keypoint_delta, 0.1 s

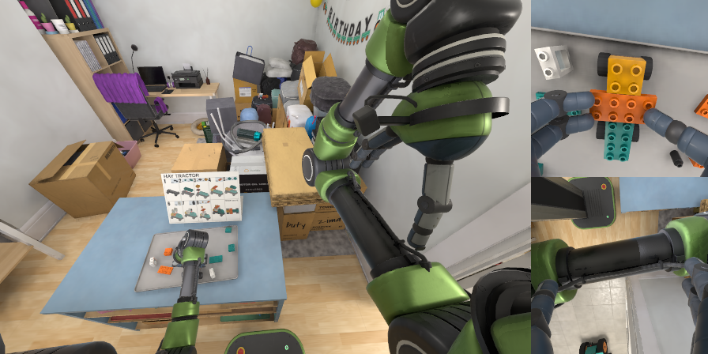R 179 203 176, 0 100 0, -8 0 100, 126, tips 0 -75 146, 12 74 147, -12 74 147. L -329 862 301, 2 100 0, -99 2 -16, 44, tips 0 31 127, 12 -30 130, -12 -30 130. Base. Camera 1703, 0 70 72, 100 0 0

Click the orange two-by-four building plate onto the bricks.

R499500501500499500501499500 L500507499518501500488501495t500495499i500505499m500505499 B500500500
